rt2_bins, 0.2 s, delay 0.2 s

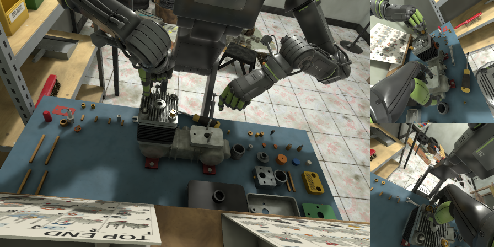R 394 -180 227, 0 1 -100, -99 15 0, 10, tips 15 29 124, 15 64 125, 7 43 73, -10 41 66, -21 39 59. L 371 73 181, -1 0 -100, -31 95 0, 39, tips 15 -10 124, 15 -84 125, 7 -43 74, -10 -40 66, -21 -39 60. Base. Camera 892 -154 662, -66 13 -74, -1 98 18

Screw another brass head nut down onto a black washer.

0 128 128 128 128 128 128 229 128 128 128 128 128 128 128 128 128 128 128 128 128 128 128 128 127 128 128 128 128 151 128 128 128 128 128 128 128 128 128 128 128 128 128 128 128 128 128 128
